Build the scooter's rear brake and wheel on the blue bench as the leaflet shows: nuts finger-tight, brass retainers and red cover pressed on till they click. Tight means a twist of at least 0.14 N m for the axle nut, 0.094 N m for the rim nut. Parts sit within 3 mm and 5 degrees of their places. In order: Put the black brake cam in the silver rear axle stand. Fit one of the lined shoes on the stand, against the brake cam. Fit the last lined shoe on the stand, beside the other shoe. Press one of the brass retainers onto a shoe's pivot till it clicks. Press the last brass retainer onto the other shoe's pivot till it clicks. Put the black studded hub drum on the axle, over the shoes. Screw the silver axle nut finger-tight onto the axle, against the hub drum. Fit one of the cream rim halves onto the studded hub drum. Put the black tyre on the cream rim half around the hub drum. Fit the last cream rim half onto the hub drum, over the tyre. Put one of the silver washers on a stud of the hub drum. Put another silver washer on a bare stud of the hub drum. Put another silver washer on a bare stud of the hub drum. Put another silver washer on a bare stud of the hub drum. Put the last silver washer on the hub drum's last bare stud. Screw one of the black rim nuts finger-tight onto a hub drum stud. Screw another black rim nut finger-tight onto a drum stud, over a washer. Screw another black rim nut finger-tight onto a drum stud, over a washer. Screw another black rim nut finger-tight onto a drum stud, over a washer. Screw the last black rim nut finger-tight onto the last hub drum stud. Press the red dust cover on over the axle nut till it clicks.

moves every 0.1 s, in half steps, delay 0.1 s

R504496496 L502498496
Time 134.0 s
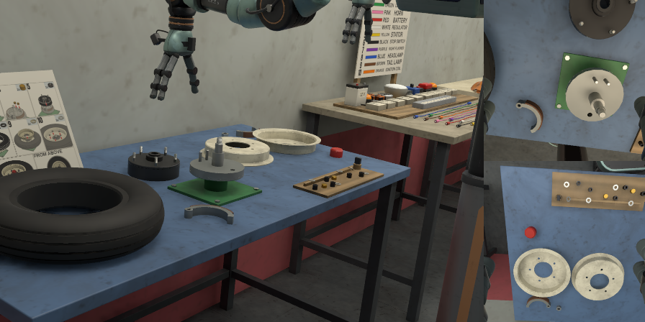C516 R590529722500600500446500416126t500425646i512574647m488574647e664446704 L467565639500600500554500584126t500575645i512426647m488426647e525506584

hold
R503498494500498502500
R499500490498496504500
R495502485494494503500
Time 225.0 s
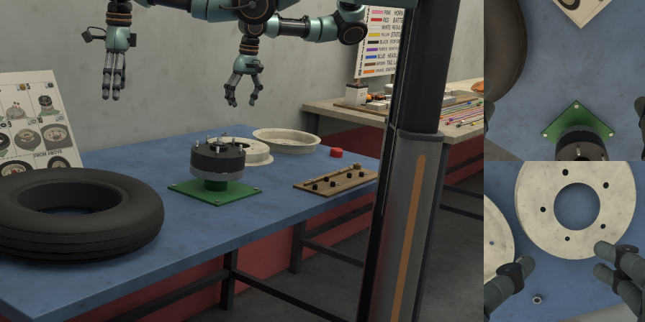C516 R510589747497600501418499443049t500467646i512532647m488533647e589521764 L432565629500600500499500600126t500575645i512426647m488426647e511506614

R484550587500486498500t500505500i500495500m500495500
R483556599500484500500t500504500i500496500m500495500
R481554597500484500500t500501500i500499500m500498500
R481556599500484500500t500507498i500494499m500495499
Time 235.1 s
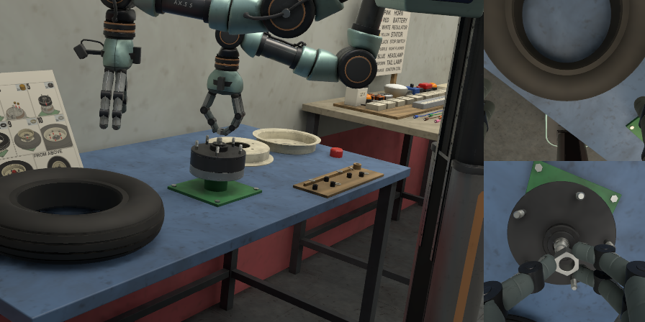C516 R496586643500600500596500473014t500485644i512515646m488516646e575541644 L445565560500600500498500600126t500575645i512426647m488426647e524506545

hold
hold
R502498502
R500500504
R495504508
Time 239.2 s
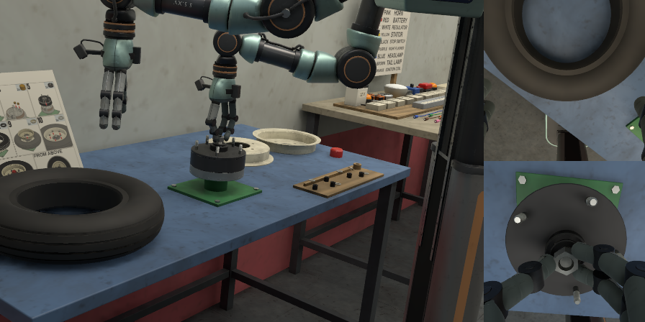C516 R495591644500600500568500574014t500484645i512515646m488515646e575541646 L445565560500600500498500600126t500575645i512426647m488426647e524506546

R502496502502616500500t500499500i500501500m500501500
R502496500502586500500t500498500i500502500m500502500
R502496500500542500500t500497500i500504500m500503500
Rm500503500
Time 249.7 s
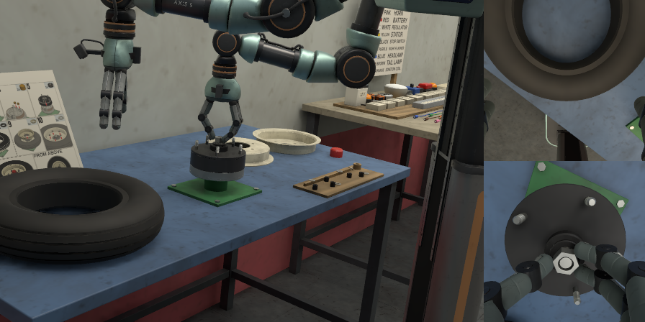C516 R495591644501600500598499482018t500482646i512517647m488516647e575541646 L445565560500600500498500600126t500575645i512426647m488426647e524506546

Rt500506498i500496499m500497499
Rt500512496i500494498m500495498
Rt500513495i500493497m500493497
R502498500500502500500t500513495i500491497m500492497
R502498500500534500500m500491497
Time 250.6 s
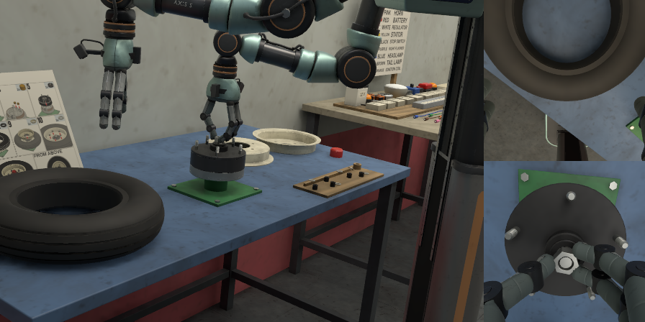C516 R495591644500600500574500433014t500483645i512515646m488514646e575541646 L445565560500600500498500600126t500575645i512426647m488426647e524506545

R504498500500618500500i500491497
R504498500502620500500
R504498500502618500500
R504498500500618500500
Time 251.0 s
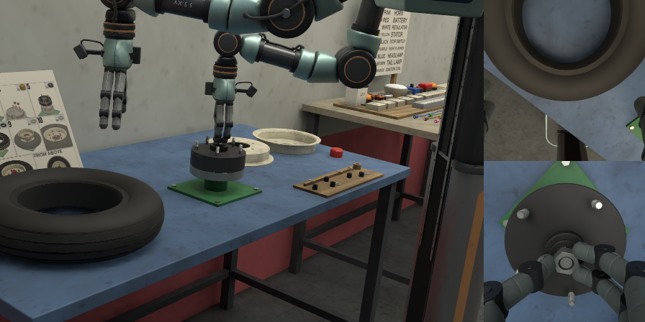C516 R496591644500600500499500400014t500484645i512516646m488514646e575541646 L445565560500600500498500600126t500575645i512426647m488426647e524506546

R504498498500618500500
R504498498500620500500
R502498498500620500500
R502498498500618500500
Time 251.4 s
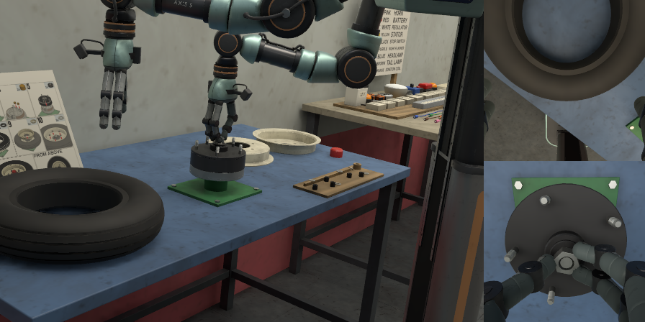C516 R496591644500600500425500434014t500484645i512516646m488514646e575541646 L445565560500600500498500600126t500575645i512426647m488426647e524506546

R502498498500616500500
R502498498502618500500
R502498498502618500500
R502498498500618500500
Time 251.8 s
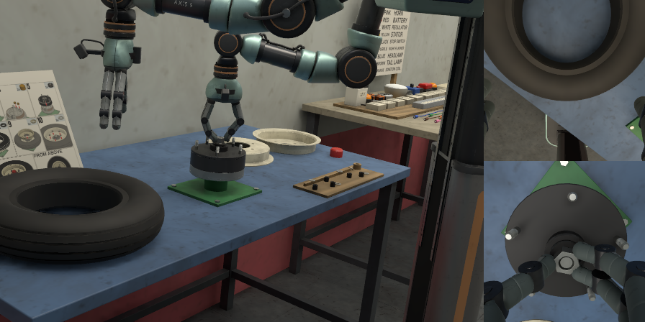C516 R496591644500600500401500512014t500484645i512516646m488514646e575541646 L445565560500600500498500600126t500575645i512426647m488426647e524506546

R502498500500616500500
R502498500500618500500
R500498500502618500500
R500498500502620500500
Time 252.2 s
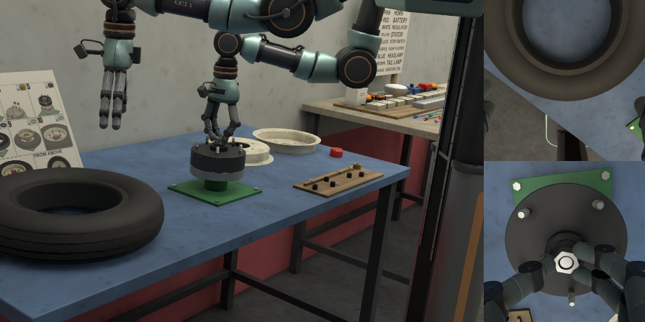C516 R496591644500600500442500581014t500484645i512516646m488514646e575541645 L445565560500600500498500600126t500575645i512426647m488426647e524506545

R500498500500618500500
R500498500500618502500
R502498502500618502500t500512495i500489496
R502498502500616500500
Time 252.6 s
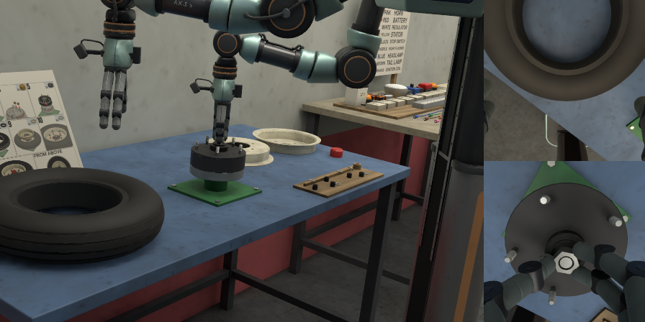C516 R496591644500600500522500597014t500484645i512516646m488514646e575541645 L445565560500600500498500600126t500575645i512426647m488426647e524506545

R502498502500616500500t500511496i500491497m500493498
R502498502500616500500t500505498i500496499m500497499
R502498502502618500500t500499500i500501500m500501500
R502498502500584500500t500499500i500502500m500502500
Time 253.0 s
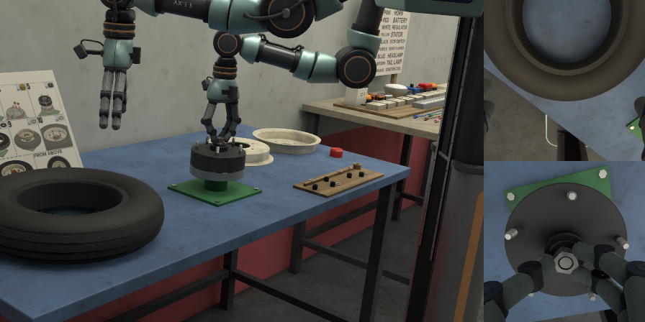C516 R495591644500600500587500549015t500483645i512516646m488514646e575541646 L445565560500600500498500600126t500575645i512426647m488426647e524506545

R502498500500538500500t500498500i500504500m500503500
Rt500497500i500504500m500504500
hold
R502498500500498500500t500498499
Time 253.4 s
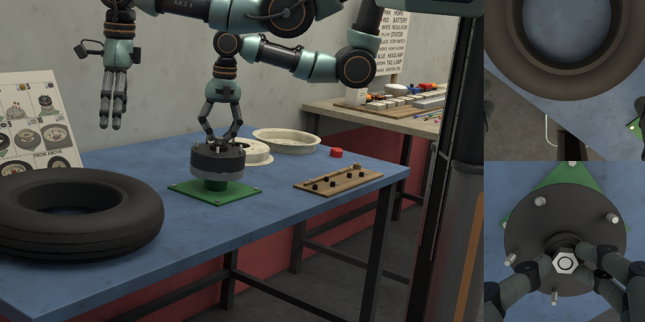C516 R495592644500600500597500523022t500479646i512519646m488517646e575541646 L445565560500600500498500600126t500575645i512426647m488426647e524506546

R502498498500466500500m500503500
R502498498500422500500
R502498496500394500500
R502498498500382500500t500500501
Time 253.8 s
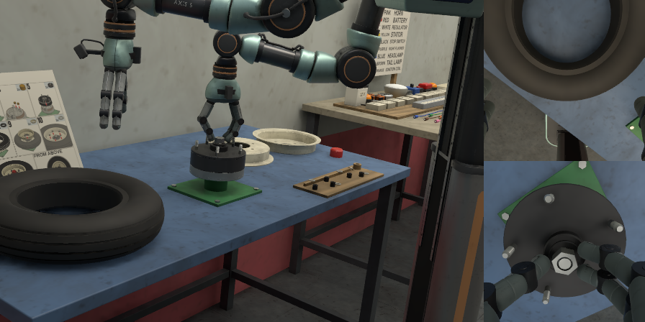C516 R495592644500600500583500555025t500478645i512520646m488520646e575541646 L445565560500600500498500600126t500575645i512426647m488426647e524506546

R502498498500380500500
R504498498500382500500
R504496498500382500500
R504498498498384500500
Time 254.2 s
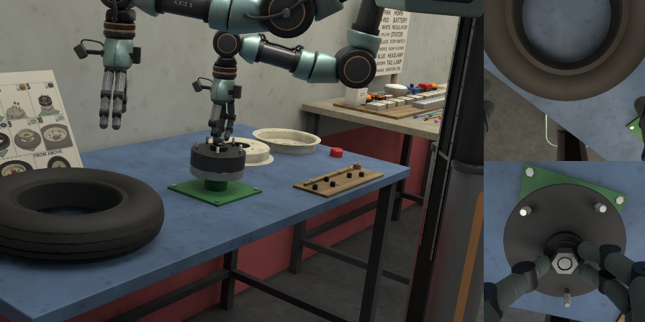C516 R496592644500600500513499599025t500478646i512520646m488521646e575541645 L445565560500600500498500600126t500575645i512426647m488426647e524506546

R504498498498384500500
R504498500500384500500
R502498500500384500500
R502498500500382500500
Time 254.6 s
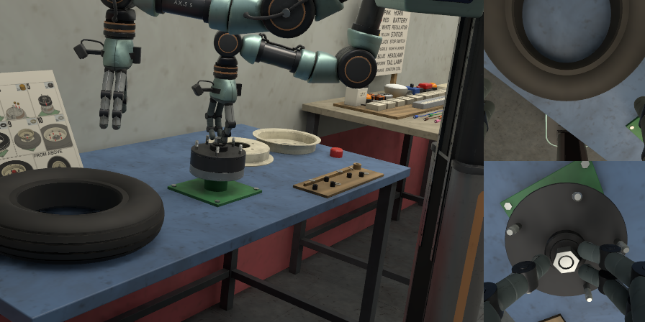C516 R496591644500600500436500577025t500478646i512520646m488521646e575541646 L445565560500600500498500600126t500575645i512426647m488426647e524506546

R502498500500382500500
R504498502500380500500
R504498502500380500500
R502498500500384500500
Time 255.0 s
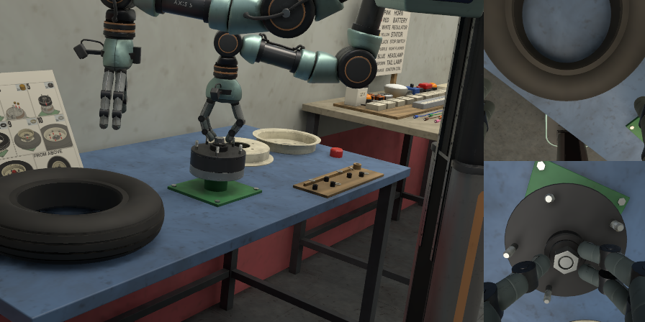C516 R496591644500600500400500503025t500478646i512520646m488521646e576541646 L445565560500600500498500600126t500575645i512426647m488426647e524506545

R500498500500384500500
R500498500500382500500
R500498500500382500500
R502498500500384500500
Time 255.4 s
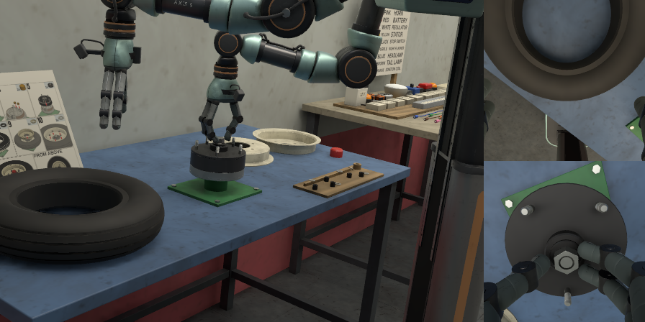C516 R496591644500600500430500429025t500478646i512520646m488521646e575541646 L445565560500600500498500600126t500575645i512426647m488426647e524506545

R502498500500380500500
R500498500500382500500
R500498500500384500500
R500498498500384500500
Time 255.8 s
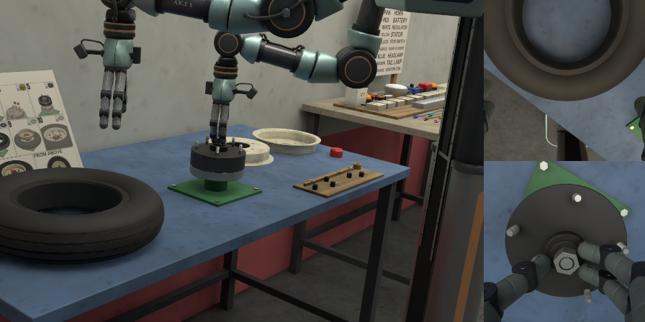C516 R496591645500600500507500400025t500478646i512520646m488521646e575541646 L445565560500600500498500600126t500575645i512426647m488426647e524506545

R502498498500384500500
R500498498500384500500t500502500i500499500m500499500
R500498498500382500500t500506500i500495500m500495500
R502498498500384500500
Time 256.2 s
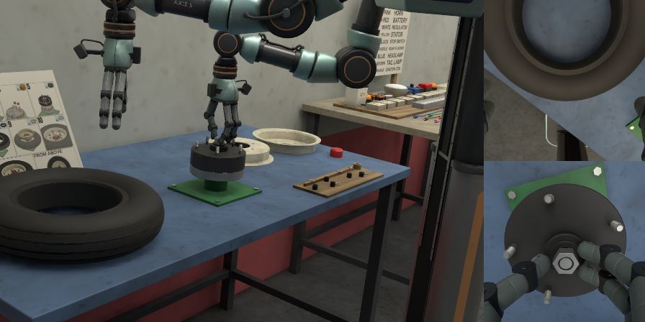C516 R495591644500600500579500439024t500479646i512520646m488520646e575541646 L445565560500600500498500600126t500575645i512426647m488426647e524506546

R502498498500416500500t500506500i500495500m500495500
R502498500500460500500t500502499i500499500m500499500
Rt500506498i500497499m500496499
Rt500511495i500494497m500493497
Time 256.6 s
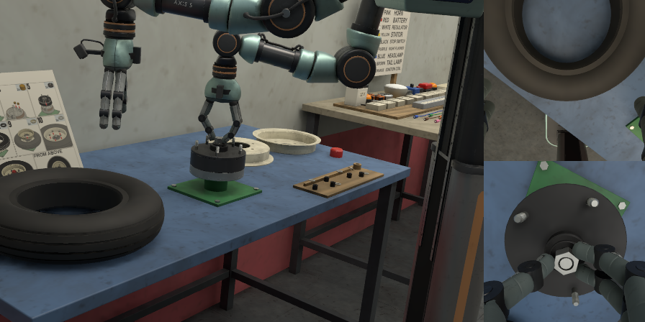C516 R495591644500600500598500482017t500483646i512516647m488517647e575541646 L445565560500600500498500600126t500575645i512426647m488426647e524506546

Rt500513494i500492497m500490496
Rt500510496i500495498m500492497
R504496498500502500500i500496499
R504496498500534500500
R504496498500578500500
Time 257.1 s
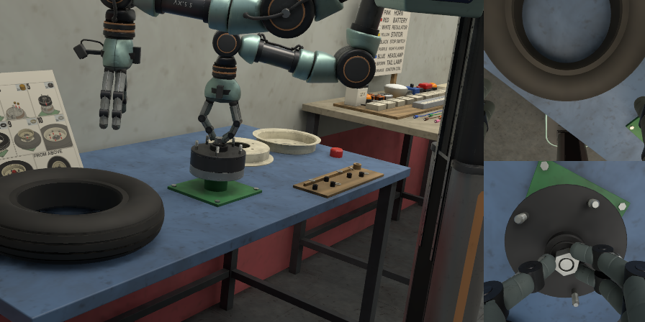C516 R495592644500600500597500474014t500484645i512513645m488517646e575541646 L445565560500600500498500600126t500575645i512426647m488426647e524506546

R504498498500606500500m500492497
R504498498500616500500
R502496498502618500500t500511496i500496499m500491497
R502496498502620500500t500512495i500495498m500490496
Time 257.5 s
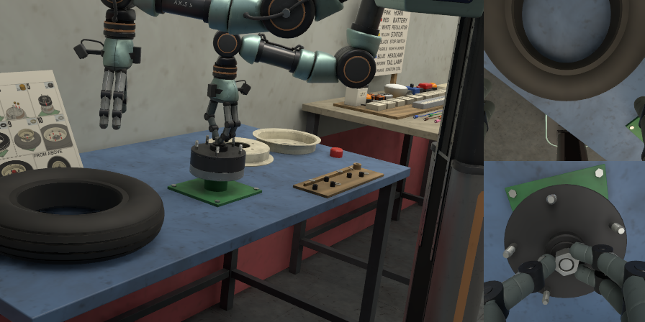C516 R496592645500600500549500413014t500484645i512513646m488517646e575541646 L445565560500600500498500600126t500575645i512426647m488426647e524506546

R502498498500616500500t500513495i500494498m500489496
R502498498500618502500
R502496500500616502500
R502496498500618500500
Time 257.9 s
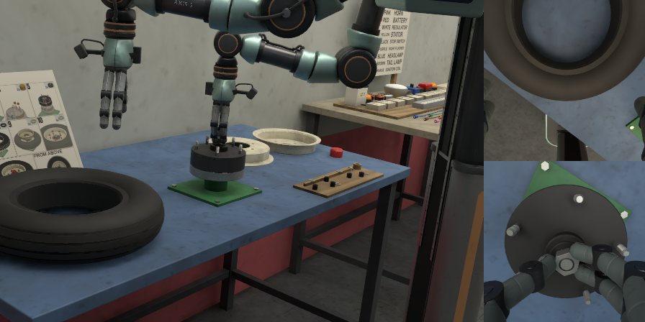C516 R496592644500600500468500405013t500484645i512513645m488517646e576541646 L445565560500600500498500600126t500575645i512426647m488426647e524506546

R502498498500616500500
R500498498502618500500
R500496500502618500500
R500496500500620500500
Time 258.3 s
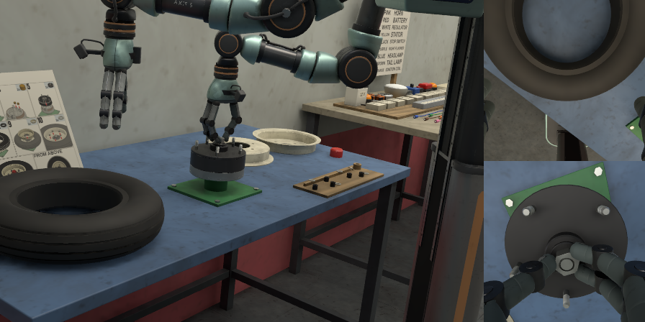C516 R496592644500600500409500459013t500485645i512513646m488517646e575541646 L445565560500600500498500600126t500575645i512426647m488426647e524506545

R500498500500620500500
R502498500500620500500
R502496500502618500500
R502498502502616500500
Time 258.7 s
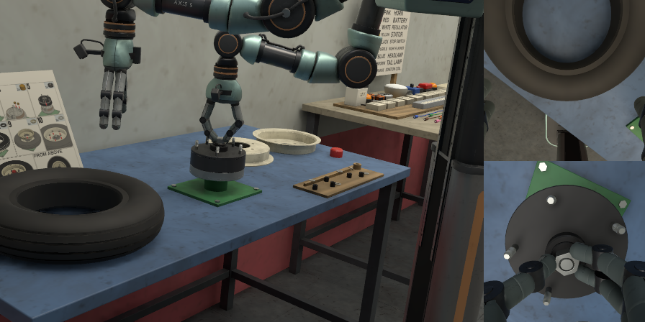C516 R496592644500600500409500541013t500484645i512513646m488517646e575541645 L445565560500600500498500600126t500575645i512426647m488426647e524506545

R502498502502618500500
R502496502500618500500
R502498502500618500500
R502498502500616500500
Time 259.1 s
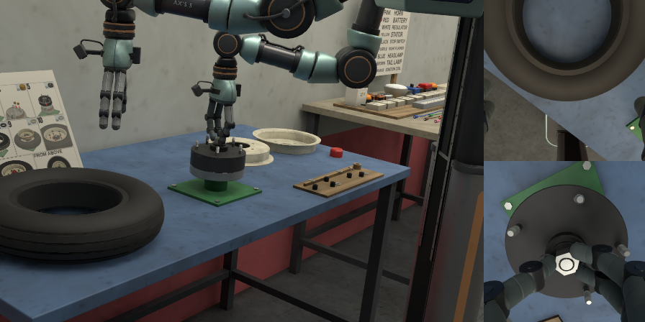C516 R495592644500600500470500595013t500484645i512513646m488517646e575541646 L445565560500600500498500600126t500575645i512426647m488426647e524506545

R504498502502616500500
R504498502502618500500
R504498502500620500500
R504498502500618500500t500512495i500495498m500490496
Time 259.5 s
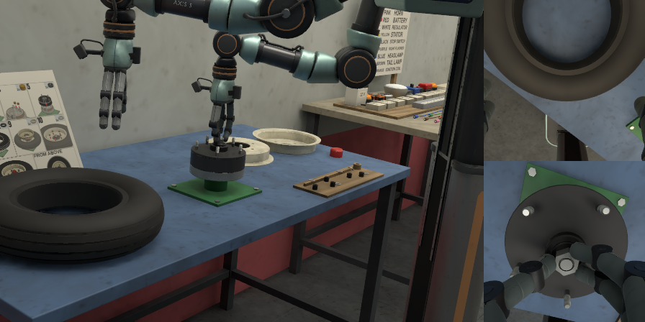C516 R495592644500600500551500586013t500484645i512513646m488517646e575541646 L445565560500600500498500600126t500575645i512426647m488426647e524506546

R504498500500618500500t500505498i500498499m500495498
R504498500500616500500t500499500i500501500m500501500
R504498500500584500500t500498500i500502500m500502500
R504498498500540500500t500497500i500503500m500503500
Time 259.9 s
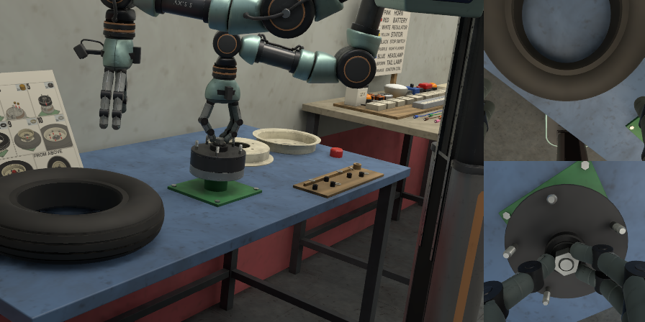C516 R495592644500600500596500528017t500482646i512514646m488518646e575541646 L445565560500600500498500600126t500575645i512426647m488426647e524506546

Rt500497500i500504500m500504500
Rt500497500m500503500
Rm500501500
R502498500500466500500i500502501
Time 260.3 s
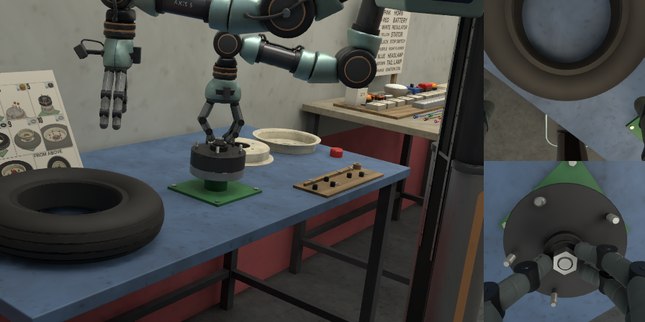C516 R495592644500600500597500524023t500479646i512518646m488521646e575541646 L445565560500600500498500600126t500575645i512426647m488426647e524506546

R502498500500422500500t500499500i500502501
R502498498500392500500i500502501
R502498498500384500500i500502500
R502498498500380500500
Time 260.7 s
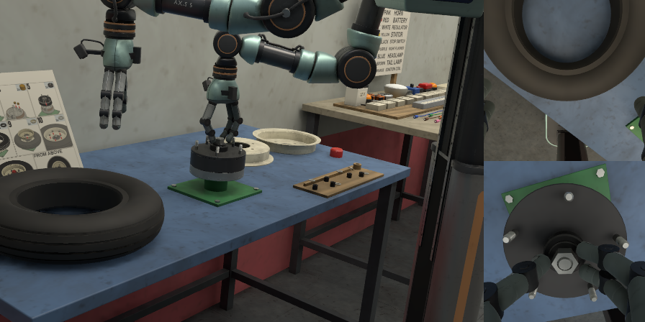C516 R495592644500600500561500579025t500478646i512520647m488521646e575541646 L445565560500600500498500600126t500575645i512426647m488426647e524506545

R504498498500384500500
R504498498500384500500
R504498498500384500500
R504498500500384500500
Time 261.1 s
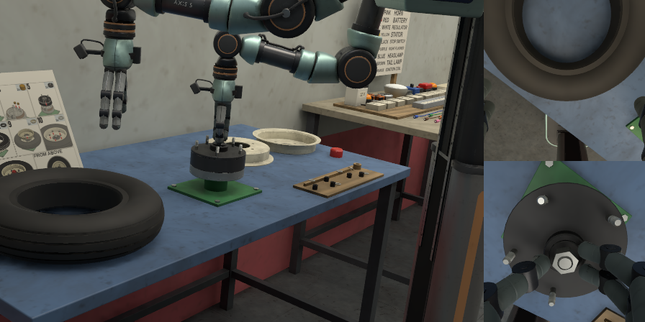C516 R496592644500600500482500598026t500478646i512521646m488521646e575541645 L445565560500600500498500600126t500575645i512426647m488426647e524506545

R504498500500384500500
R502498500500382500500
R502498500500382500500
R502498500500382500500
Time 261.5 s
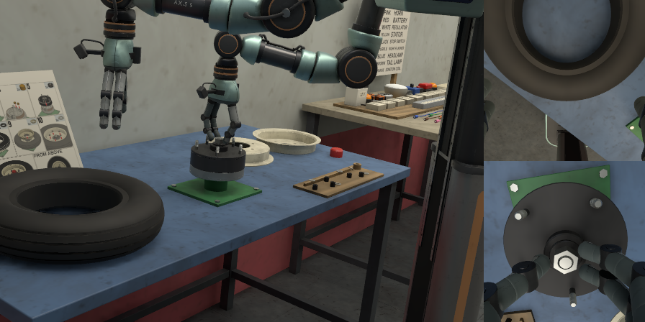C516 R496592644500600500415500553026t500478646i512521646m488521646e575541645 L445565560500600500498500600126t500575645i512426647m488426647e524506545

R502498500500384500500
R502498500500384500500
R502498500500380500500
R502498500500380500500
